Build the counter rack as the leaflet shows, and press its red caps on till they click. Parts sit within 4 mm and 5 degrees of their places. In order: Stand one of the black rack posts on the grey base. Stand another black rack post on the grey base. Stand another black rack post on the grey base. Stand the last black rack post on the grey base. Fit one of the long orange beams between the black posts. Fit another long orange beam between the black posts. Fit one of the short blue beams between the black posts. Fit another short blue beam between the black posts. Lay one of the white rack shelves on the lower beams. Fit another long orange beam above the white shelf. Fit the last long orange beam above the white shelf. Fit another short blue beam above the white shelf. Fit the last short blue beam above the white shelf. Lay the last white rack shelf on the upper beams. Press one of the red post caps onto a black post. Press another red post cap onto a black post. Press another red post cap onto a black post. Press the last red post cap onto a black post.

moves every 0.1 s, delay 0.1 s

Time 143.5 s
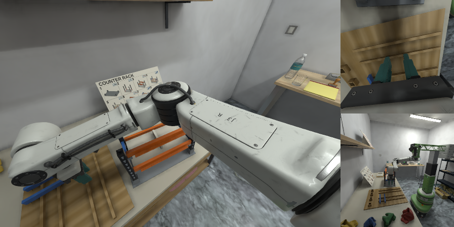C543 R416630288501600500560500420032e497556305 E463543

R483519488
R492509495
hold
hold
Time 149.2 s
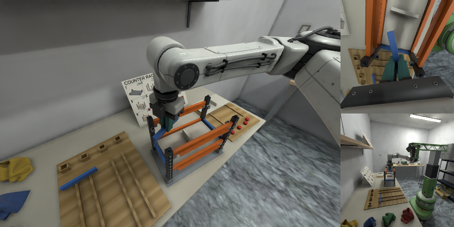C543 R504584319499600498586500450011e591528320 E463543

R547486524499475500500
R548489525499474500500
R548492526499473500500e536504478
R548494527499472500500
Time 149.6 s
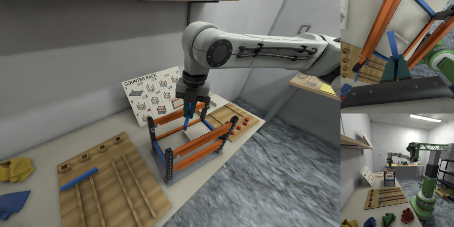C543 R522580329499600497598500480011e608530311 E463543

R548496527499472500500e527505480
R548498526499472499500e525492479
R546500525499473499500e522490480
R541501523499475500500e517498484
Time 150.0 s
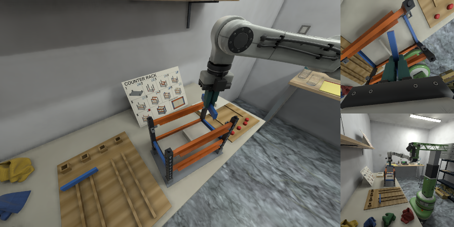C543 R543579340501600495598500520011e619529302 E463543

R533503518499480500500
R523505513500485499500
R513510508500491499500
R505513503
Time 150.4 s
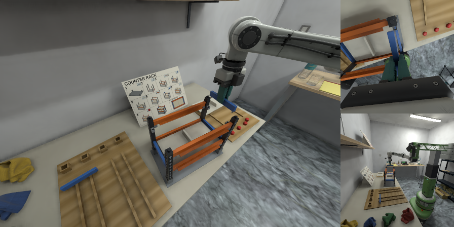C543 R555580347503600494589500545011e622532299 E463543

R501509500
hold
hold
hold
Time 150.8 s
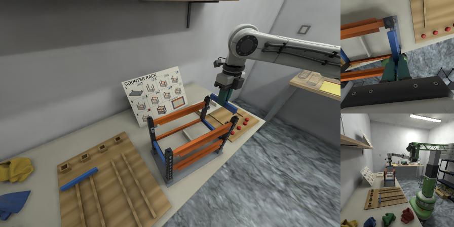C543 R556584347503600494588500547011e623534299 E463543

R499501500
R498502500
R498504500
R499506500
R499505501
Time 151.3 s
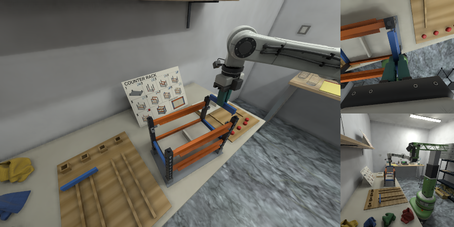C543 R555586347503600494588500547011e622535299 E463543

R499503502
R499505502
R500509501501500500500
R500512499504500502500
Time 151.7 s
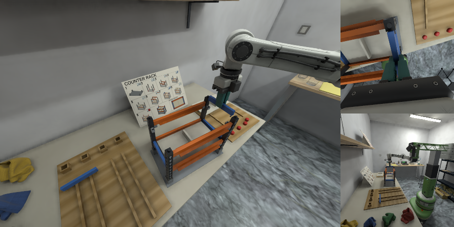C543 R555588348503600494588500547011e622537300 E463543

R501514498506500503500e509511490
R501513498e509508491
R500510499502500501500
R500507500
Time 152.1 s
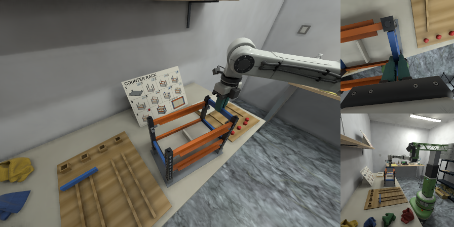C543 R555593347500600500588500547011e625539297 E463543

R500506500
R500507500
R500506500
R500504500
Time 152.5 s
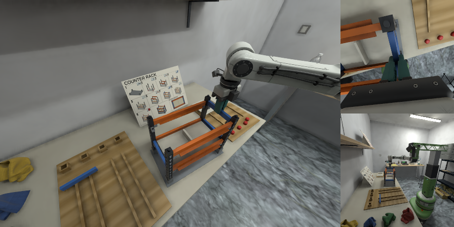C543 R555596347500600500588500547011e625541296 E463543

R500503500
hold
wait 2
R501500500500500500515
hold
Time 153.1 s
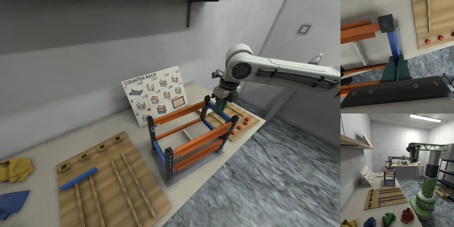C543 R555596347500600500588500547011e625542296 E463543

hold
hold
hold
hold
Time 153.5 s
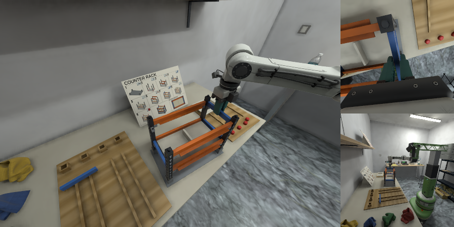C543 R555597347500600500588500547026e625542296 E463543

R499499499
R499489499
R499476500500500500506
R494472498
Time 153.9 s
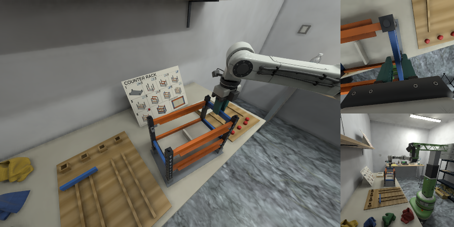C543 R555592347500600500588500547032e625539297 E463543

R486476493
R472484487e487487513
R459491481e482490518
R451498477e475495523
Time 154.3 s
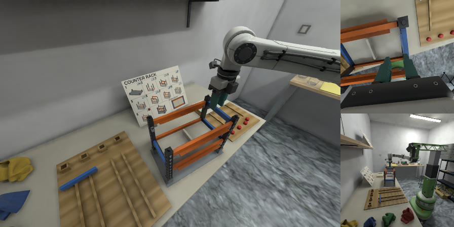C543 R544584342500600500589500547032e620534302 E463543

R449501476e471499525
R448505476e466500526
R449505477500501500500e462499526
R449506476500503500500e462499524
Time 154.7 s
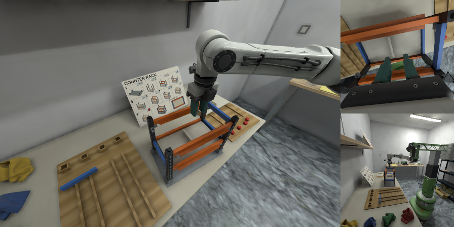C543 R522586332501600501589499546032e606533313 E463543

R449507477500504501500
R449509477499505501500
R450509477500506501500
R450511477500508500500e451504517
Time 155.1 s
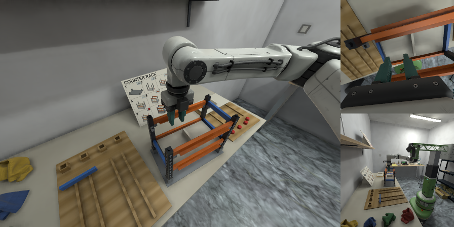C543 R498589322500600500592500538032e587534322 E463543

R450511477500509500500
R450513478500510500500
R450515479500512501500e447507508
R450517481500515501500
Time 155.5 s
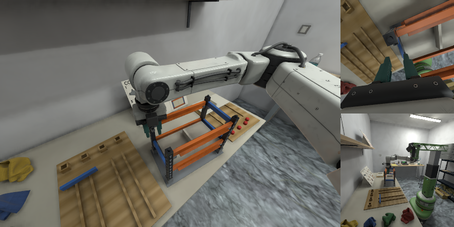C543 R479595314500600500597500525032e564537327 E463543

R450518482500516501500
R450520483500517500500
R450521485500519500500
R451522487501520501500e451512491
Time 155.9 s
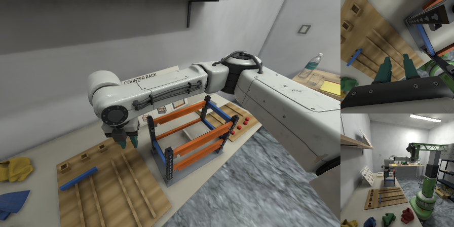C543 R458604307501600500600499499032e541543326 E463543

R452523487501521501500
R451524488500522501500
R451525489500523501500
R452526490500523501500
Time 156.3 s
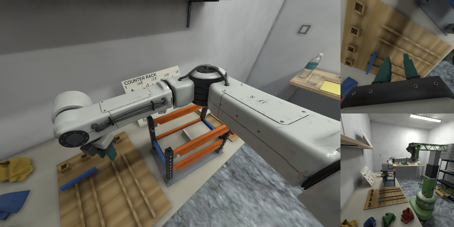C543 R437614302500600500595500468032e521550320 E463543

R452526490500523501500e454514475
R451526490500524500500e453512470
R452526491501524500500e454513466
R455526491501522501500e458514464
